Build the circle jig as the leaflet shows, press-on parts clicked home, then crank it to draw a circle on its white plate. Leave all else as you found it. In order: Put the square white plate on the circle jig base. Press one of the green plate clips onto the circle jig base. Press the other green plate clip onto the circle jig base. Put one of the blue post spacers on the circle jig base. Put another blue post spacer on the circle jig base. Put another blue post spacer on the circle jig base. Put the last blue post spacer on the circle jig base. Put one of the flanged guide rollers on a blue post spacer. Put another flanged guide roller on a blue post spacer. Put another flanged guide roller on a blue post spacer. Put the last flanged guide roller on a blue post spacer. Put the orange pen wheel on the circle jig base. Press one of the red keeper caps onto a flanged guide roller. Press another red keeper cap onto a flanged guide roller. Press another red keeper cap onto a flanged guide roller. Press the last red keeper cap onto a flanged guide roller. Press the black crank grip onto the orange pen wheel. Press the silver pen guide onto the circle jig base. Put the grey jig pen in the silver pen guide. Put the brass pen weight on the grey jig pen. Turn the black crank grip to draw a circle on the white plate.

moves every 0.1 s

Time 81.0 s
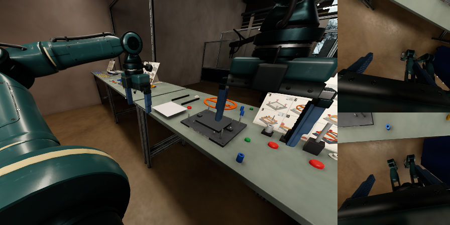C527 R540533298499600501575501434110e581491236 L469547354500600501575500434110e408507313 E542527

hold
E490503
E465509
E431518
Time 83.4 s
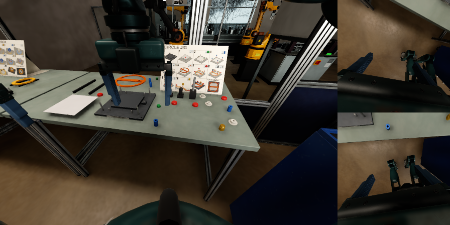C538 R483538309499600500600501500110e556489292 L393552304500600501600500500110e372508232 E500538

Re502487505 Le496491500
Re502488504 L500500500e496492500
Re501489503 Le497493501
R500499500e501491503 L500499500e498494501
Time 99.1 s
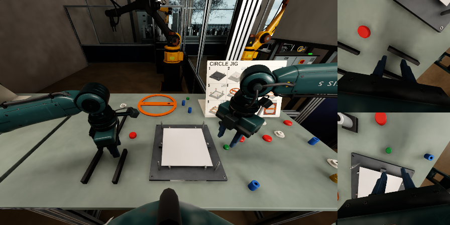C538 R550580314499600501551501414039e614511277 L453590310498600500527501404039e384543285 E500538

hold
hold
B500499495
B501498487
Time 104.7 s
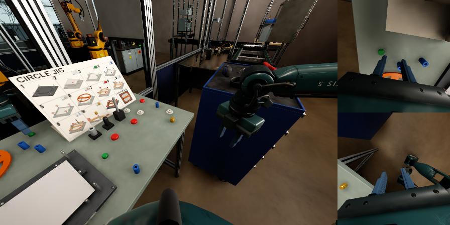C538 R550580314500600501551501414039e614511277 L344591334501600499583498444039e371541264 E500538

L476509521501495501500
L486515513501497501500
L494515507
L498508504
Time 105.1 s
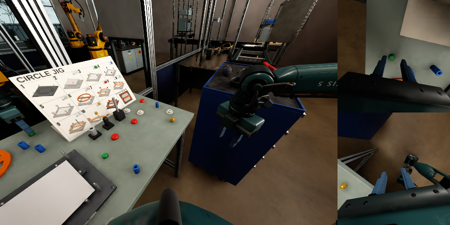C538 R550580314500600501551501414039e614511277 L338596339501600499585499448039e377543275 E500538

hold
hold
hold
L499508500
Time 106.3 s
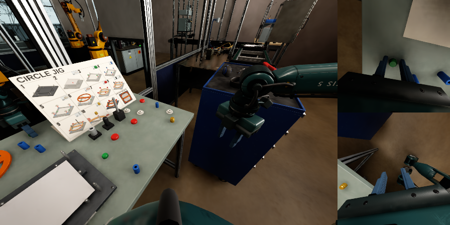C538 R550580314500600501551501414039e614511277 L337603339499600500586500448029e377546276 E500538

hold
hold
hold
hold
R498500500 L500499500
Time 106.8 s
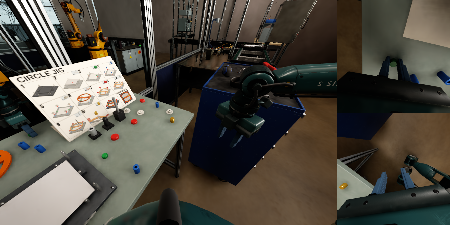C538 R550580314500600501551501414039e614511277 L337603339499600499585500448021e377546276 E500538

R489503502500502500500 L500487500
R479506505500504500500 L502475499
R470508507500505500500 L510472490500502500500
R464509508500506500500 L518475481500504500500
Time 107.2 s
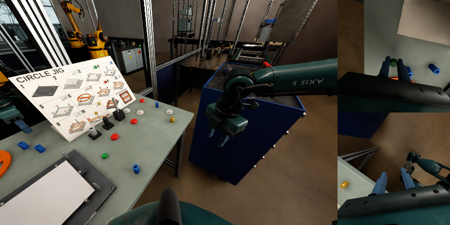C538 R539583316500600500545500411039e607509284 L340594336499600500584501446021e374543271 E500538

R460510509500507500500e464494527 L525483472500505500500
R458511510500507500500e460496527 L532493466500506499500
R456512510500507501500e459499525 L536499462499506499500
R454511510501507501500 L538500461499507499500
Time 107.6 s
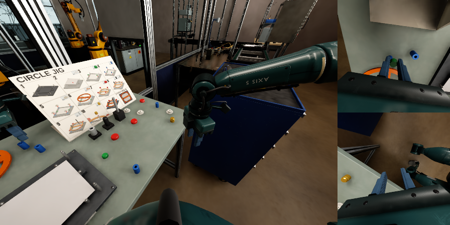C538 R521588321500600500535500406039e590508296 L354590322499600500579501439021e366542250 E500538

R454511510501508500500 L540501462499507499500
R454512510500508501500 L541501463499507499500
R456512510500507501500 L543501467499508499500
R457511510501507500500 L547500472499508499500
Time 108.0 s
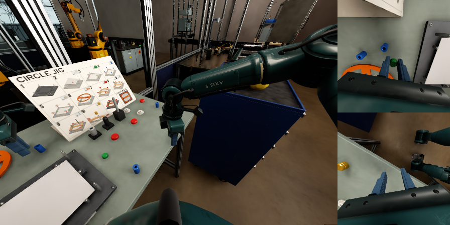C538 R500593325500600500524500403039e570511304 L373590307499600500572501430021e364540234 E500538

R464509508501506500500 L550500477500507499500
R474507506501505501500 L552501482500507499500
R486504504e485501501 L553500486499507499500
L554500489499508499500
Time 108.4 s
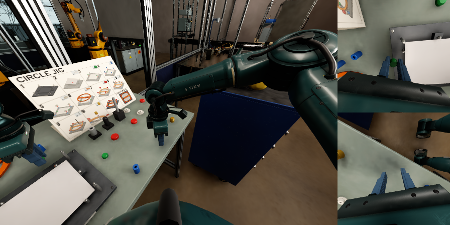C538 R490596327499600501518501402039e558514307 L396590300499600499564500423021e365539231 E500538

R499500501500500500500 L553500490500508499500
L553500490500507499500
L553500490500507499500
Re500499500 L552501490499507499500e504502537
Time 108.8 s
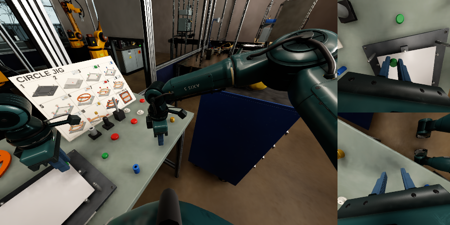C538 R490596327499600501518501402039e557514307 L419590295500600500555500416021e365541242 E500538

L544501492499506499500
L532500494500504500500
L519500496500502500500
L507500499500501499500
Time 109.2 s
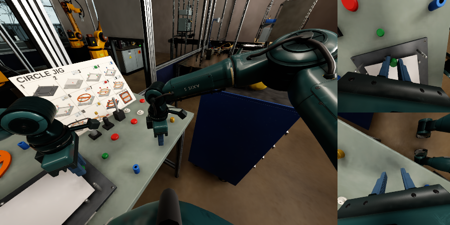C538 R490596327499600501518501402039e557514307 L431590293500600499550499414021e367542255 E500538

hold
hold
hold
B500500506
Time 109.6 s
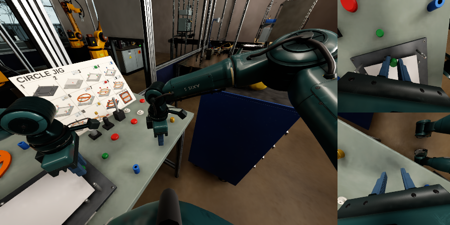C538 R490596327499600501518501402039e557514307 L431590293501600499550499414021e367542255 E500538

B500500520
B500500538
B499500552
B499500558
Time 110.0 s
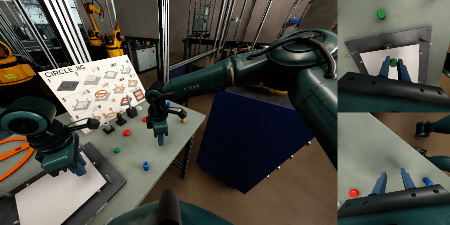C538 R490596327499600500518501402039e559514305 L431590293501600499550499414021e368542257 E500538

B500500555
B500500545
B500500529
B500500513
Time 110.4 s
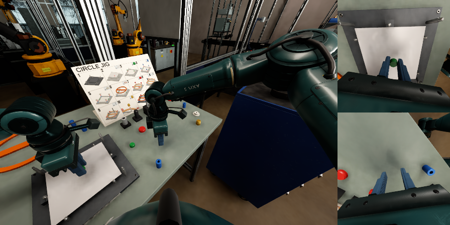C538 R490596327500600501518501402039e558514306 L431590293501600499550499414021e368542255 E500538

B501501513
B503502528
B505504546
B505505557
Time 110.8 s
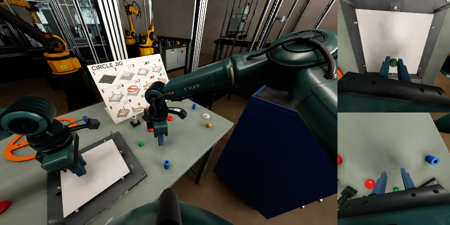C538 R490596327499600501518501402039e560514305 L431590293500600499550499414021e368542257 E500538

B505505559
B505505553
B504504540
B503502523
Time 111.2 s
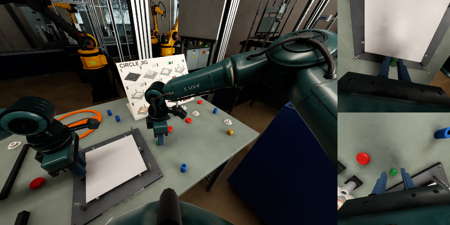C538 R490596327500600500518501402039e559513306 L431590293501600499550499414021e368542255 E500538

hold
hold
hold
hold
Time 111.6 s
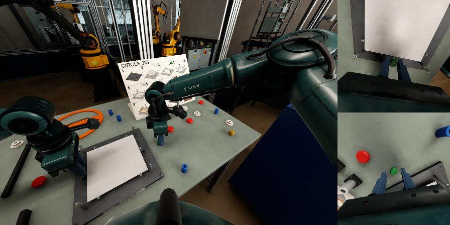C538 R490596327499600501518501402039e557514307 L431590293500600499550499414021e367542254 E500538

hold
hold
R500508499 L500506500
R499516498 L500512499
R499518498 L501514499
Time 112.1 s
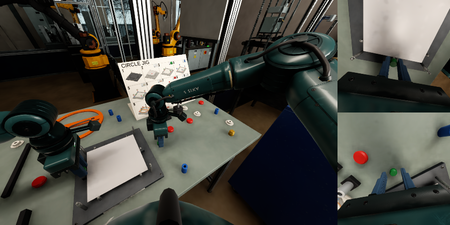C538 R490599327499600500518501402039e557515307 L431593293500600499550499414021e367542254 E500538

R499515500 L501512500
R500509500 L500511500
L500510500
L500507500
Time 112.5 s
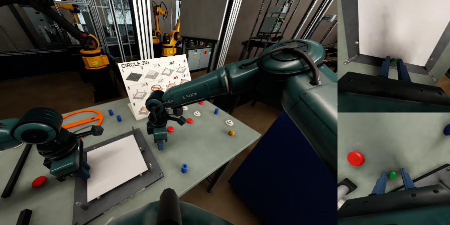C538 R490603327499600501518501402038e556517308 L431597293500600500550499413021e367543254 E500538

hold
L499503499
L499499499
hold
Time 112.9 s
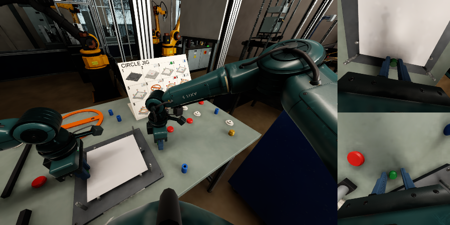C538 R490603327499600500518500402039e556517308 L432597293501600500550499413021e367543254 E500538

L500498500500500500500
hold
hold
L500500500
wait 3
R500503500500500500461 L500500500500500500516
hold
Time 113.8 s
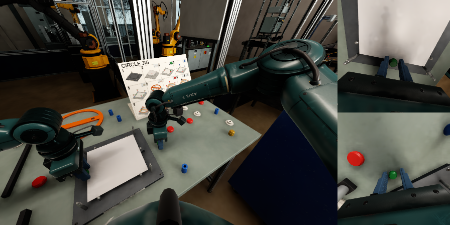C538 R490603327499600500518500402029e556517308 L432597293501600500550499413032e367543254 E500538

hold
hold
hold
hold
L500495500
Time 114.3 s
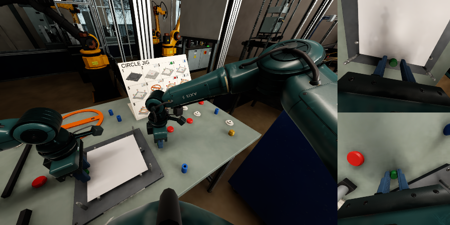C538 R490603327499600500518500402020e556517308 L432597293501600500550499413037e367543254 E500538

L499483500
L498476508
L495482527
R501499500 L493492543499500500500
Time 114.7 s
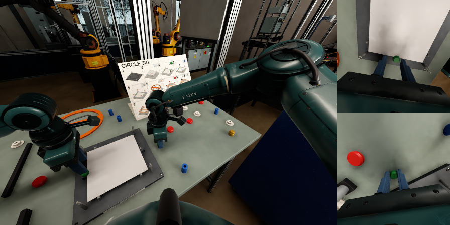C538 R490603327499600500518500402020e556517308 L430589298501600500550500413037e368542257 E500538

R501489500 L492499551
R495479498 L492502552
R484476492 L492502553
R473479486 L491503554e515499529
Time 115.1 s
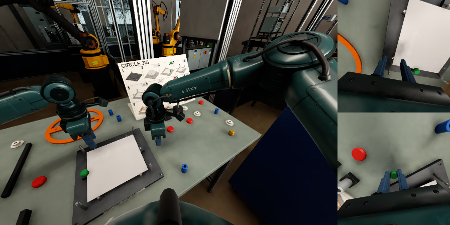C538 R487595325499600500518501402020e555514307 L427589321501600499550498414037e373544269 E500538

R467485482 L491504554
R467491482 L491503554
R474494486 L492503554
R484497491 L492503553
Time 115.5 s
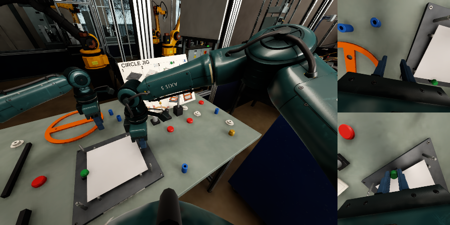C538 R474590318500600500518500402020e544512305 L423590344501600498550498414037e382543282 E500538

R493499496 L492503554
L491503554
L492503552
L492503547
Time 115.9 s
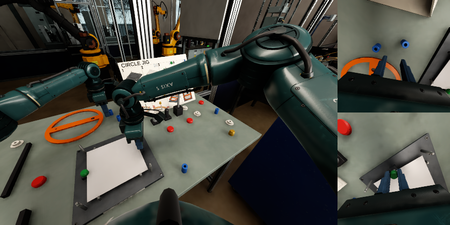C538 R472590317499600500518500402020e543512305 L419591367501600499550498414037e396543296 E500538

L494503537
L496502525
L498500513
hold
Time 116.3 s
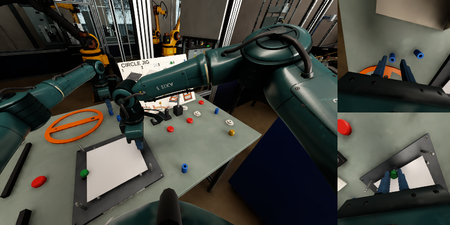C538 R472590317499600500518500402020e543512305 L417592378500600499550499414037e409542304 E500538

hold
R499506500 L498509499
R499512500 L497518499e495505496
R499513500 L497519499
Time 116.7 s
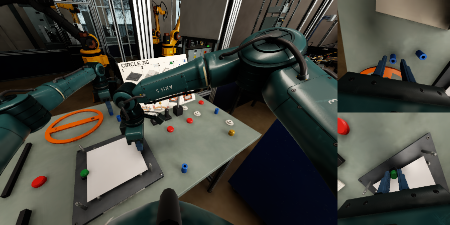C538 R472593317499600500518500402020e542513305 L416596378500600500550500413037e408543304 E500538

R499512500 L499515500
R500512500 L500509500
R500512500
hold
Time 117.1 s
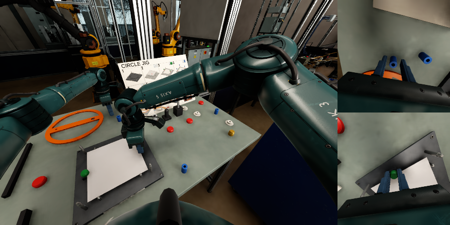C538 R471597317499600500518501402020e541515306 L416600378500600500550500413037e408545304 E500538

hold
R500505500
R500501500
R500500500
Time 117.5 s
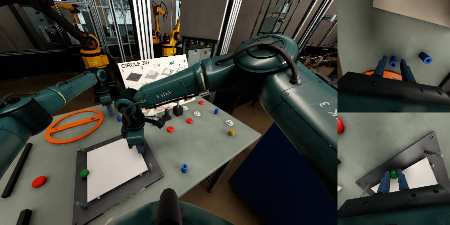C538 R472596317499600500518500402020e541515306 L416600378500600500550500413037e408545303 E500538

hold
hold
hold
R500500500500500500517 L500500500501500500463
hold
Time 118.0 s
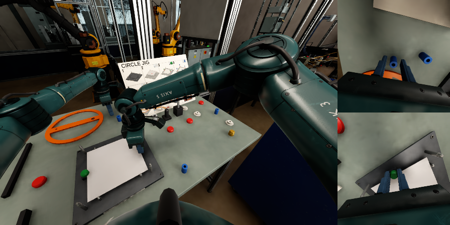C538 R472596317499600500518501402023e542515306 L416600378500600500550500413035e407545303 E500538

hold
hold
hold
hold
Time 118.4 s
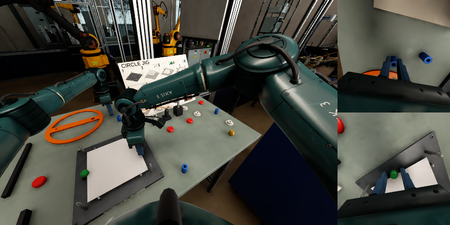C538 R472596317499600500518501402037e542515306 L416600378500600501550501414019e407545303 E500538

R500498500 L500499500
R500489500 L500489500499500500500
R502479499 L500479497
R516481493e516482495 L501476485500502500500
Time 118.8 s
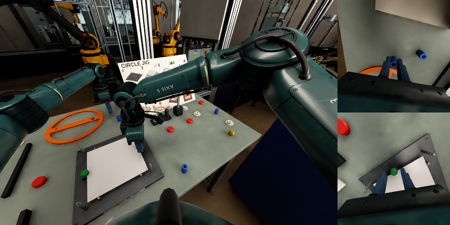C538 R473590316499600500518501402037e543513305 L416594377500600500550500413019e407543303 E500538

R531488486e529480495 L500479470500505500500
R540496482e537484496 L500483458500506500500
R544501479e540488496 L501488453499507500500
R545504479 L501492451499508499500
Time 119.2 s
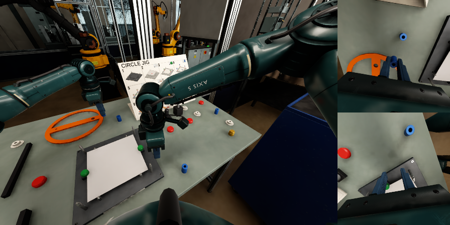C538 R491589308499600501518501402037e558505303 L416587359499600501541501409019e390542292 E500538

R545505480 L501493451499508499500
R544505480 L501492451499507500500
R541504481 L501491452499507500500e476495470
R533503485 L501492451498508500500
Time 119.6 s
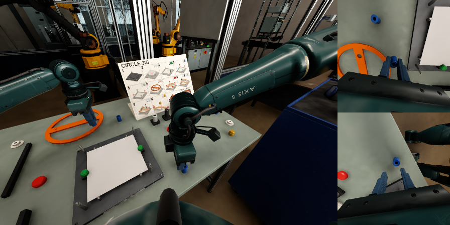C538 R509591300499600501518501402037e575503299 L417583337500600500530501405019e378541277 E500538

R523502489 L501492451499508499500
R511501495 L501492453499507499500
L501493456499506500500
R500501500 L501494466499505500500
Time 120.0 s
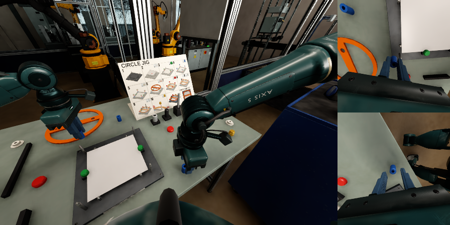C538 R513591298499600501518501402037e581503297 L418580318500600500521500402019e370540264 E500538

L500496477499504500500
L500498488
hold
hold
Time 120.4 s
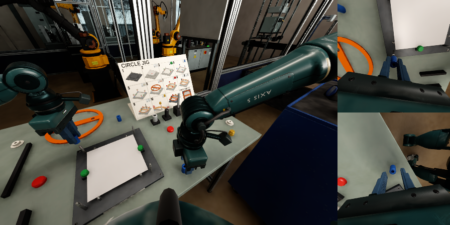C538 R513592298499600500518501402037e581503297 L418579313500600500518500402019e369540259 E500538

L500500500
R500501500 L500501499
R500508500 L500506499
R500516500e494505505 L499512500500500499500
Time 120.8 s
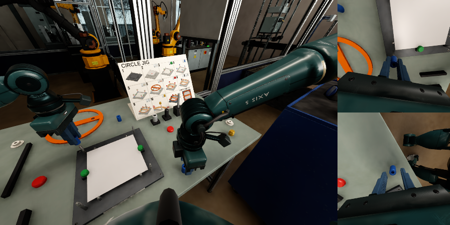C538 R513594298499600500518501402037e580503298 L418581313500600499518499402019e369540259 E500538

R501518501e494505505 L499513500
R500515501 L499511500
R500508500 L500513500
L500518500
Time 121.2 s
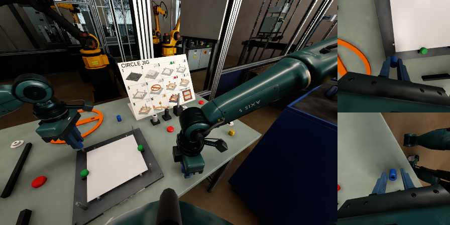C538 R513599298499600500518501402037e578505300 L418587313501600499518499402019e368542258 E500538

R500500500 L500522500
L500524500501500500500
L500521500
L500514500
